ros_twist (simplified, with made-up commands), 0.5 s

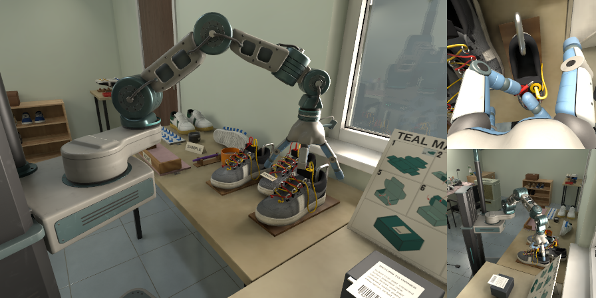R 482 -375 124, 0 0 -100, -97 -25 0, 10, tips 0 -14 128, 106 0 152, 0 15 128, -105 0 152. Base. Camera -229 -583 456, 77 54 -35, 58 -82 0

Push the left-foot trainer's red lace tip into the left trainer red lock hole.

twist: {linear: {x: 0.001, y: -0.002, z: 0.017}, angular: {x: -0.14, y: -0.04, z: 0.00}}
gripper: {position: 0.012}
thumb: {thumb_x: 0.000, thumb_y: 0.000, thumb_z: 0.000}
index: {index_x: 0.020, index_y: 0.000, index_z: -0.015}
middle: {middle_x: 0.000, middle_y: 0.000, middle_z: 0.000}
ring: {ring_x: -0.021, ring_y: 0.000, ring_z: -0.019}
cmd_vel: {linear: {x: 0.000, y: 0.000}, angular: {z: 0.000}}
